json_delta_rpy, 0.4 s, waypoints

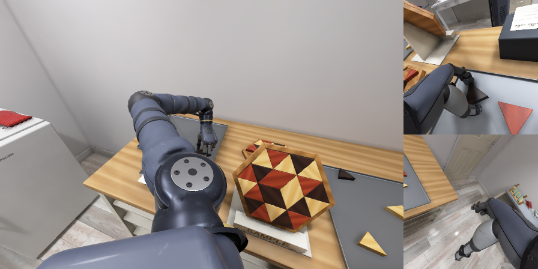R 598 -216 341, 0 0 -100, 100 0 0, 96, tips 15 -12 123, 21 106 124, 4 106 125, -13 107 122, -28 104 102. L 155 601 23, -25 -5 -97, -19 98 0, 55, tips 15 -12 125, 24 -82 126, 6 -82 125, -9 -40 65, -21 -39 59. Base. Head 80 37. Camera 66 85 527, 14 78 -61, 98 -18 0

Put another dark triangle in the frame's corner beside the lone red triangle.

{"right": {"position": {"x": 0.4, "y": 0.7, "z": 0.6}}, "left": {"position": {"x": 0.4, "y": -0.7, "z": -1.2}, "rotation": {"roll": 0.0, "pitch": -0.2, "yaw": 0.2}, "grip": 0.45, "thumb": {"thumb_x": 0.0, "thumb_y": -5.0, "thumb_z": 0.0}, "index": {"index_x": 0.0, "index_y": 6.4, "index_z": 0.1}, "middle": {"middle_x": 0.0, "middle_y": 5.0, "middle_z": 0.0}, "ring": {"ring_x": -0.1, "ring_y": -0.1, "ring_z": -0.7}, "little": {"little_x": 0.2, "little_y": -0.1, "little_z": -0.6}}, "base": {"forward": 0.0, "left": 0.0, "turn_left": 0.1}, "head": {"pan": -0.1, "tilt": 0.0}}
